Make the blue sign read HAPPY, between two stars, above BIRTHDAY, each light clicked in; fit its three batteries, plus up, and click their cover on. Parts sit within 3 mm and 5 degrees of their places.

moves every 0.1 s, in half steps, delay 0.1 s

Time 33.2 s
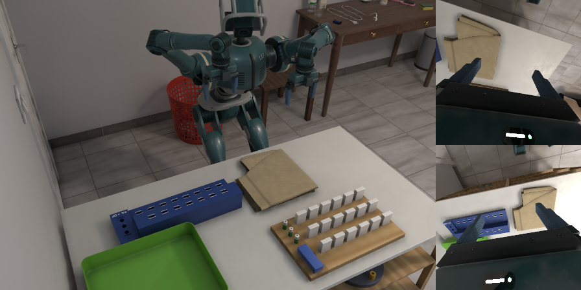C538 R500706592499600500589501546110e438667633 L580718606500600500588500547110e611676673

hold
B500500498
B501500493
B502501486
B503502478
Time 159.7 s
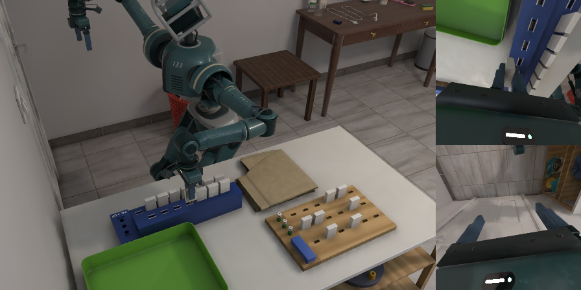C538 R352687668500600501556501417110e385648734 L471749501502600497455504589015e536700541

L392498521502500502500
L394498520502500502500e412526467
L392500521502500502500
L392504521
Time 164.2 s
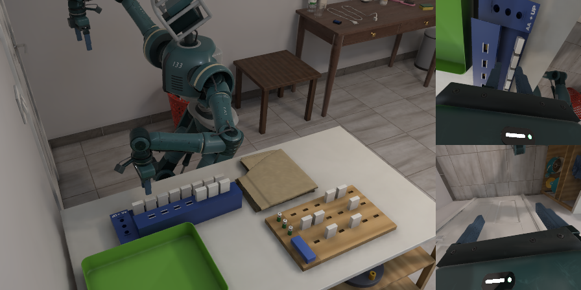C538 R352687668500600501556501417110e385648734 L438750508500600499455501589032e507711530

L610502489
L609502487
L607502488
L607502488
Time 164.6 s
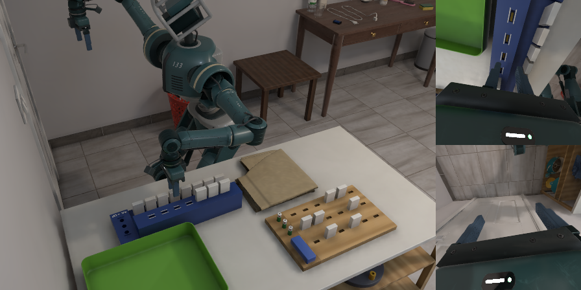C538 R352687668500600501556501417110e385648734 L462750506500600500455500589032e529704537

L608502490
L608502490
L607502488e557466556
L607502488e549474553
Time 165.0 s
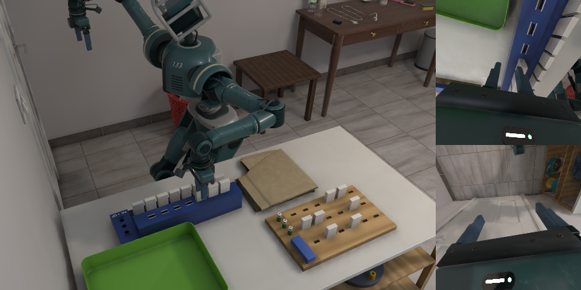C538 R352687668500600501556501417110e385648734 L486750504501600500455500589032e545694549

L609502487500500500500e545478554
L608502490
L608502490
L607502488500500500500
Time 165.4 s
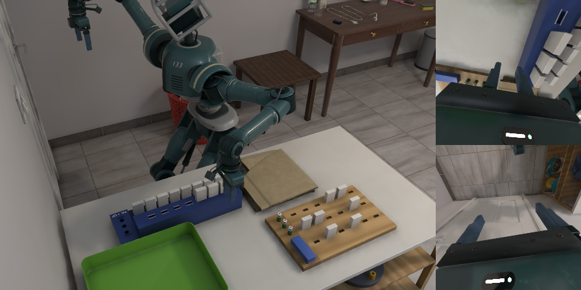C538 R352687668500600501556501417110e385648734 L510751501500600500455500589032e555689560

L607502488
L608502490
L608502490
L607502488e511508517
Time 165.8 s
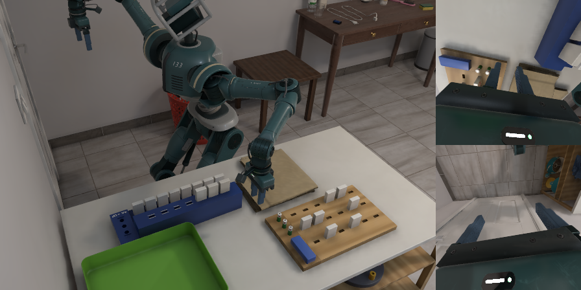C538 R352687668500600501556501417110e385648734 L534751499500600500455500589032e560686568

L607502488e508512511
L607502488e505512503
L608506490
L596530491
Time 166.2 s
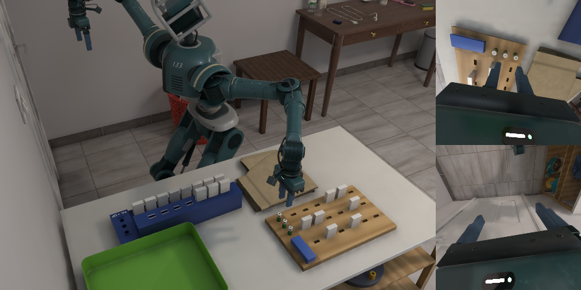C538 R352687668500600501556501417110e385648734 L557751496500600500455500589032e561688570

L578554492
L547562493
L520556497
L504532497
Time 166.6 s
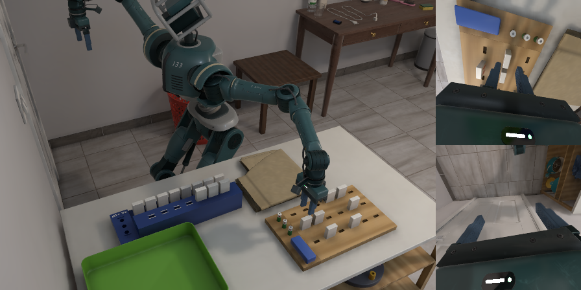C538 R352687668500600501556501417110e385648734 L574761495500600500455500589032e560693567

L500510500
hold
L500500500
L500504500
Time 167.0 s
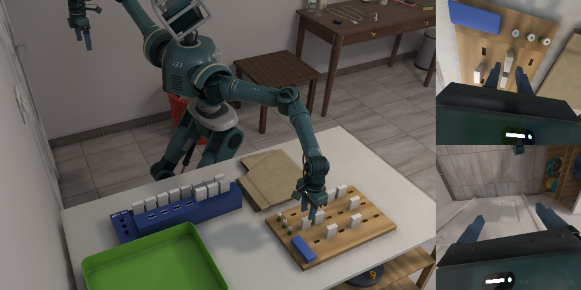C538 R352687668500600501556501417110e385648734 L575765495500600500455500589032e560694566

L500524500
L498546498500502500489
L498556498
L500552500e497526494
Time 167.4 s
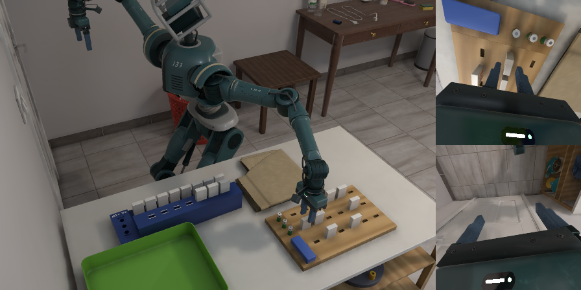C538 R352687668500600501556501417110e385648734 L575770495500600500456500590030e560696565

L500532500
L500510500
hold
L500498500500500500479
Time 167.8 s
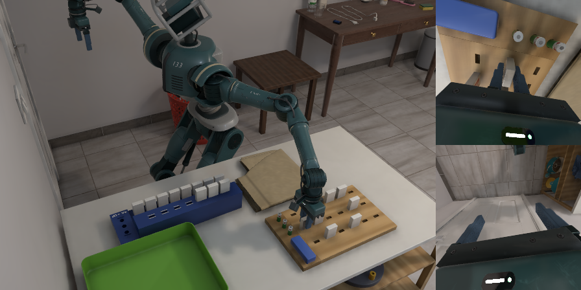C538 R352687668500600501556501417110e385648734 L575778494500600500456500590021e559699564

L500500500
hold
hold
L500496500
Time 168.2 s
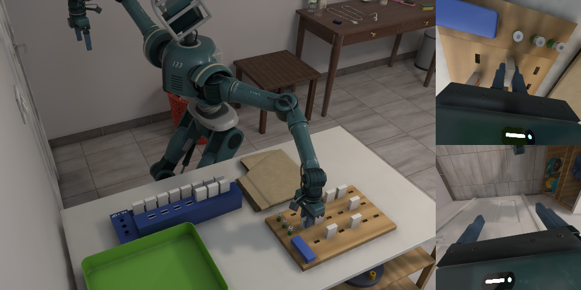C538 R352687668500600501556501417110e385648734 L575778495500600500456500590015e559699564

L500476500
L494454501
L467442497
L438440493
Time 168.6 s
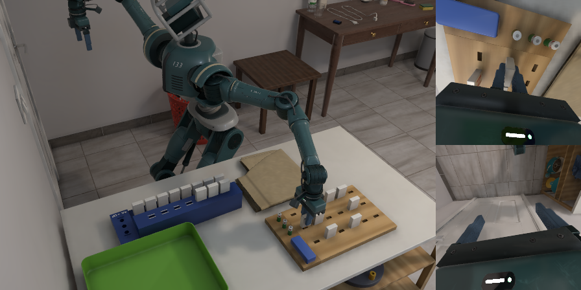C538 R352687668500600501556501417110e385648734 L575774494500600500456500590015e560697565

L418450490
L405460488
L399466489e492494489
L397468490
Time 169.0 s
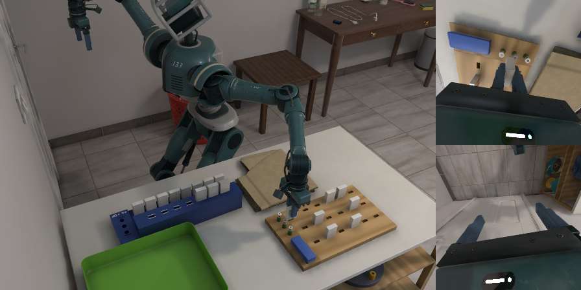C538 R352687668500600501556501417110e385648734 L558761492501600500456500590015e559691566

L399468487
L401468489
L399468489
L401468489
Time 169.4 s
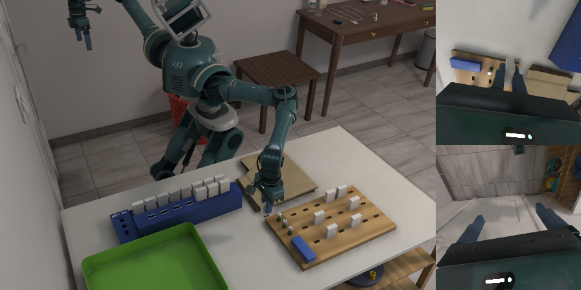C538 R352687668500600501556501417110e385648734 L535754490501600500456500590015e556690561

L401470489
L401470491e467524458
L400468493
L401466499
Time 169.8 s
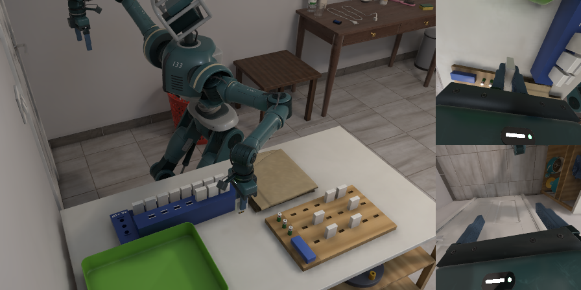C538 R352687668500600501556501417110e385648734 L513747488500600500456500590015e550693553

L403468515
L406468531500498500500
L412468548
L420472561
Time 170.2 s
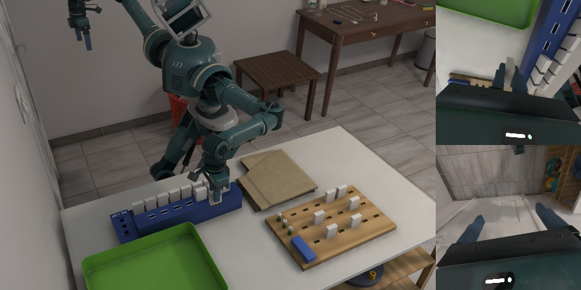C538 R352687668500600501556501417110e385648734 L492740490501600500455501590015e542697545

L425484568502500502500
L431504567
L449544550
L470578531
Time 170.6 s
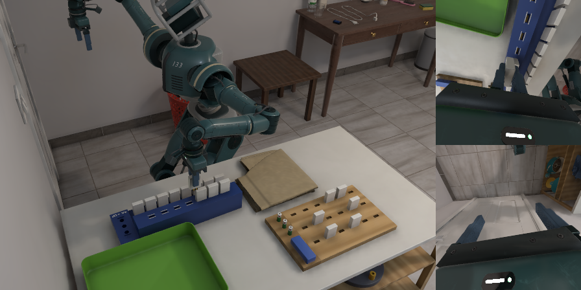C538 R352687668500600501556501417110e385648734 L475737504500600500455500589015e537699542

L488578512
L496560503
L500532500
L502510500
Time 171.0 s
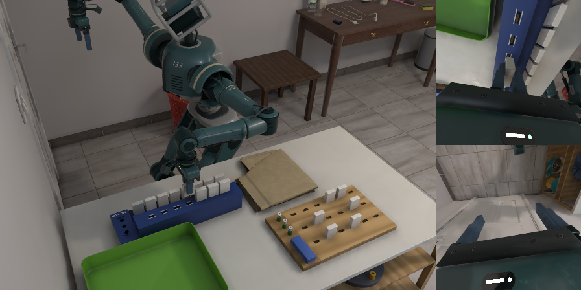C538 R352687668500600501556501417110e385648734 L471752509500600501455499589015e538699542

hold
hold
hold
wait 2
L498510500
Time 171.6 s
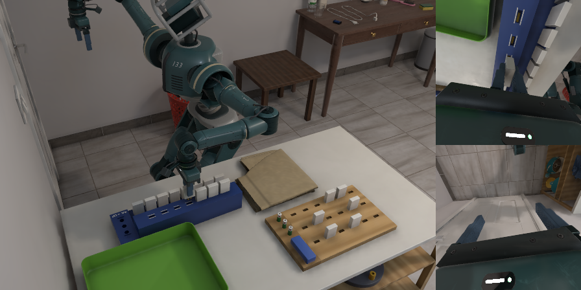C538 R352687668500600501556501417110e385648734 L471753509500600501455499589015e538699542

L498520500498500500500
L500524500
L500520500
L500516500
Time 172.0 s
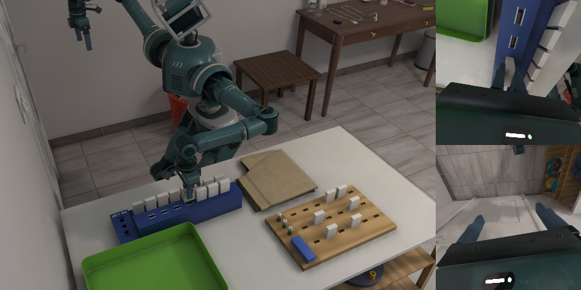C538 R352687668500600501556501417110e385648734 L471757509500600500455500589015e538699542

L500516500
L500520500
L500524500
L500534500
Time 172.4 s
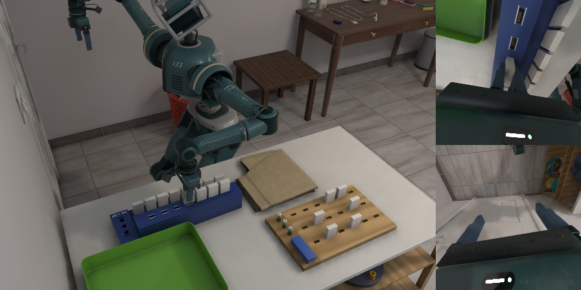C538 R352687668500600501556501417110e385648734 L471760509500600499455500589015e538699542

L500538500
L500538500
hold
hold
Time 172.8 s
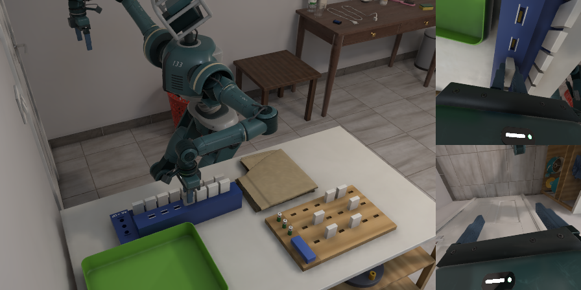C538 R352687669500600500556501417110e385648734 L471761509500600499455501589015e538699542

L500516500
L500504500502500500510
L500500500
hold
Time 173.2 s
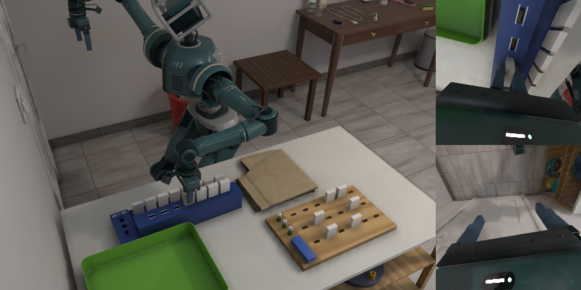C538 R352687668500600501556501417110e385648734 L471761509500600500455500589016e538699542

hold
L500494500
L500474500
L502448500
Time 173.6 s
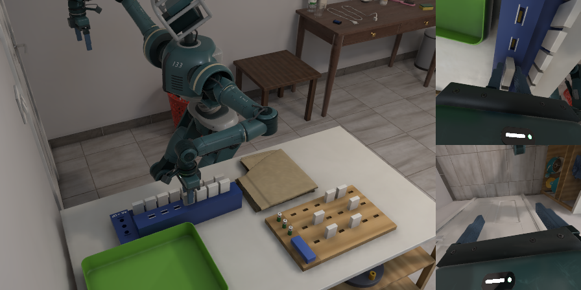C538 R352687668500600501556501417110e385648734 L471760509500600500455500589025e538699542

L509420493
L520408483500500500507
L543426463
L564454444e518498511
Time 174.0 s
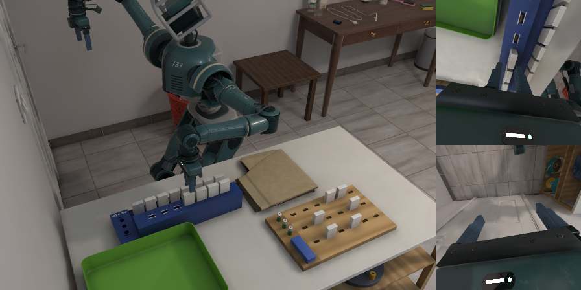C538 R352687668500600501556501417110e385648734 L474743506500600500455500589032e538698543

L578480429498500502500e518498513
L582496427
L584502428
L586502430
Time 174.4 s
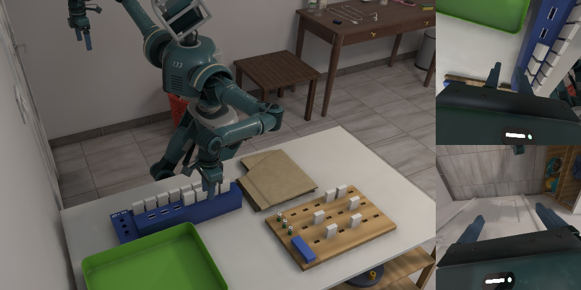C538 R352687668500600501556501417110e385648734 L491739491498600499455500589032e542697545

L590502438498500500500
L597504447498500502500
L603504462498500502500
L606502480
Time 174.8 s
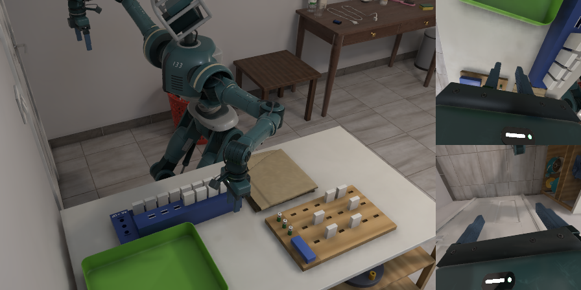C538 R352687668500600501556501417110e385648734 L512740478497600499455499589032e543696546

L607502500496500501500
L606502518496500503500e543484544
L603500537e549488555
L598502548498500502500
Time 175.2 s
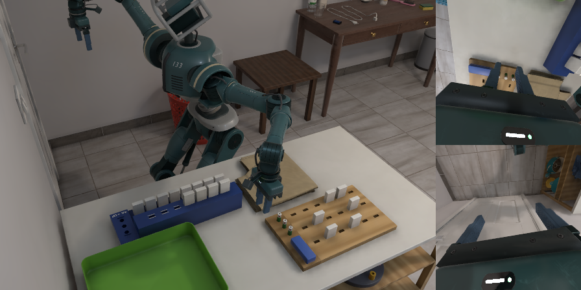C538 R352687668500600501556501417110e385648734 L535740479495600497455500589032e550693553

L594502556
L591500563500502502500
L589500565
L589502563498500502500e534504564
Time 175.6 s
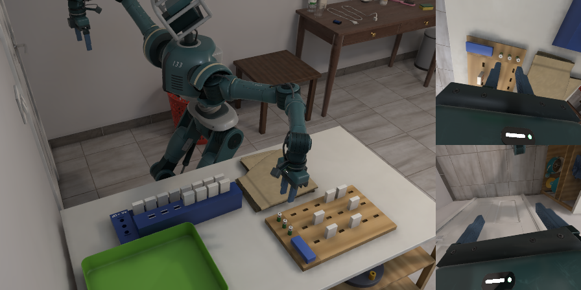C538 R352687668500600501556501417110e385648734 L556740492494600497456500590032e560690567

L591502563
L593502563498500502500
L591500563
L591502563500500502500
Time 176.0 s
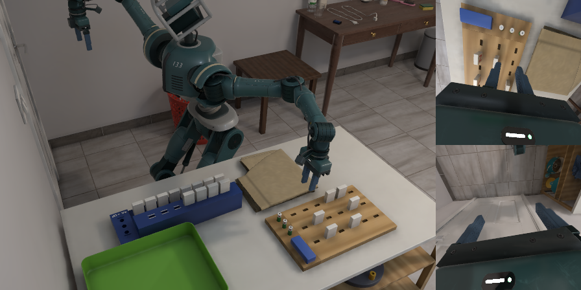C538 R352687668500600501556501417110e385648734 L576741506492600495456501590032e567690581

L591502563500500502500e512510539
L591502563e509512535
L591502565498500502500
L591504563
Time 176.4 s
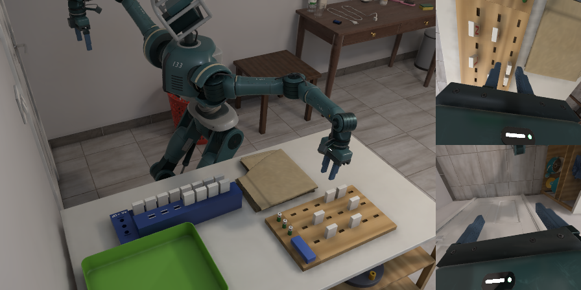C538 R352687668500600501556501417110e385648734 L596741520490599495456500590032e569692590

L584522558
L575544551500500502500
L552574535
L525594518
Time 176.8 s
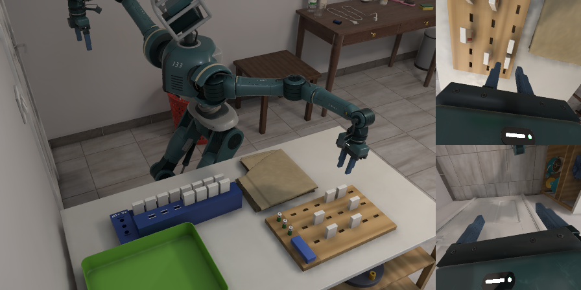C538 R352687668500600501556501417110e385648734 L613748533488599494456500590032e570695592

L509586505
L502566502
L500536498
hold
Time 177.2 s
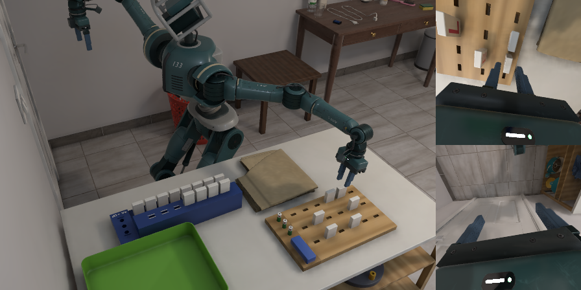C538 R352687668500600501556501417110e385648734 L615764534488599494456500590032e570704592

hold
L500498500
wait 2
L500524500
L500548500500500498489
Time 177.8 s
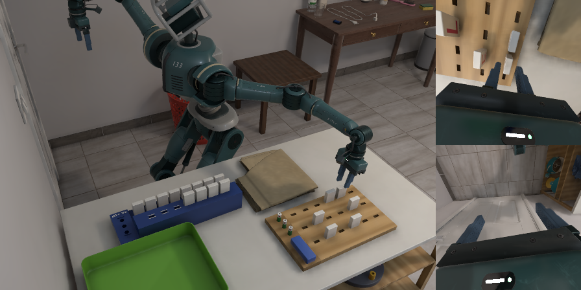C538 R352687668500600501556501417110e385648734 L615765534488599494456500590032e570705592

L500556500
L500552500
L500530500
L500510500
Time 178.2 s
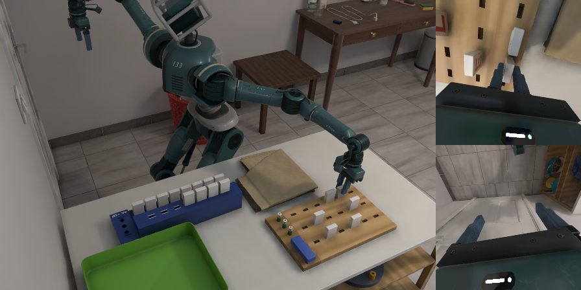C538 R352687668500600501556501417110e385648734 L615776534489599494456500590021e570710591

hold
L500500500500498500479
hold
L500500500500500500500
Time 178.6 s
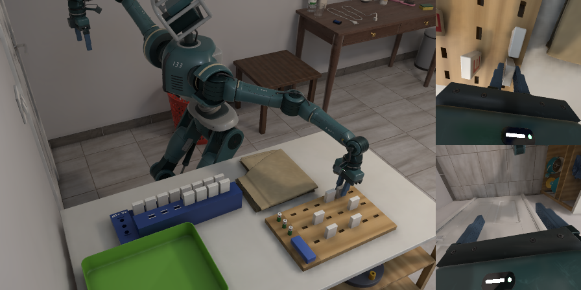C538 R352687668500600501556501417110e385648734 L615778534489599494456500590021e570711591

hold
L500496500
L500476500
L500448500e503480510
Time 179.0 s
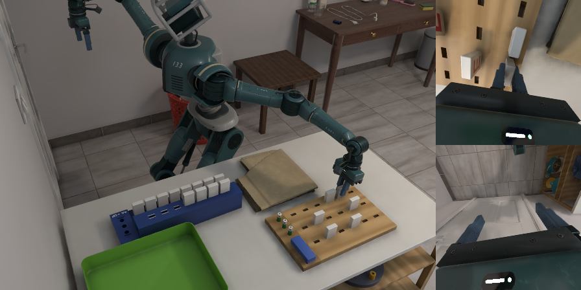C538 R352687668500600501556501417110e385648734 L615777534489599494456500590015e570711591

L493420497
L482406491
L456416476
L432436464
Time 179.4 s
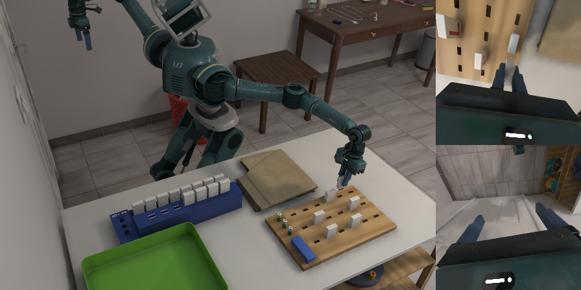C538 R352687668500600501556501417110e385648734 L613762533490599494455501590015e571703593

L414460455
L407478450
L405486448e498496488
L405486446e497500478
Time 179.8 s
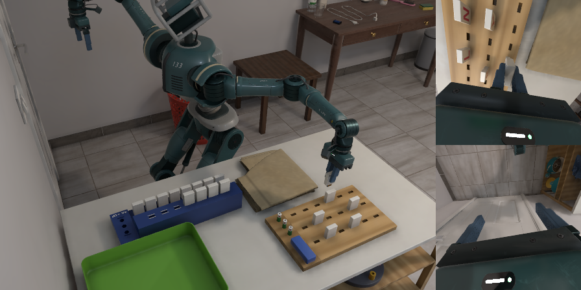C538 R352687668500600501556501417110e385648734 L596752524490599494455500590015e571697595

L405486448
L403486446
L403486448
L405484448e487492453
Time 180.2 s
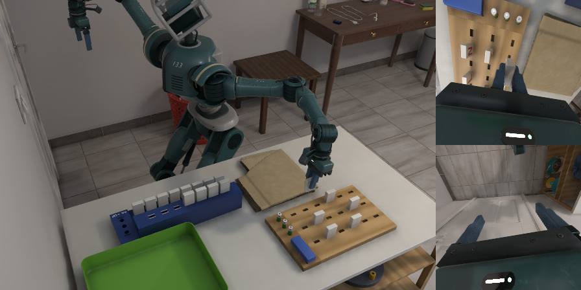C538 R352687668500600501556501417110e385648734 L575748512490599494455501590015e569695589

L405484448e484498448
L407486448e479496444
L405486448e477500443
L405486450
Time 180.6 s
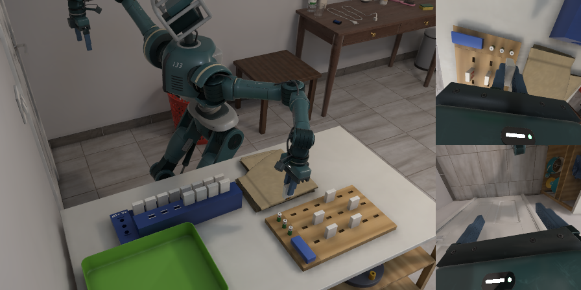C538 R352687668500600501556501417110e385648734 L554745500490599494455500590015e566694578

L403486450
L404486454
L401484461
L396484469e461512443
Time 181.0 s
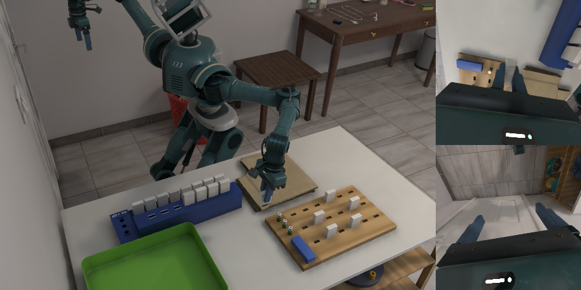C538 R352687668500600501556501417110e385648734 L533742490490599494455500590015e559693565

L394484482
L394484492500500502500
L394486506
L393486516
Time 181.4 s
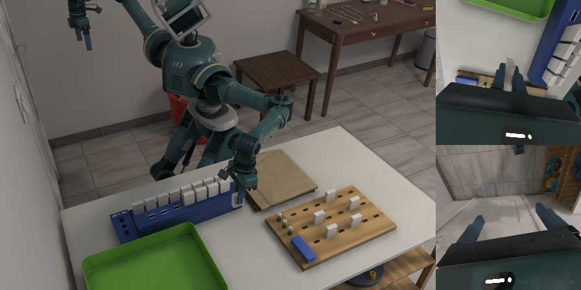C538 R352687668500600501556501417110e385648734 L510738485489599494455500589015e550695553

L397486528
L401486538
L401488543
L404490545
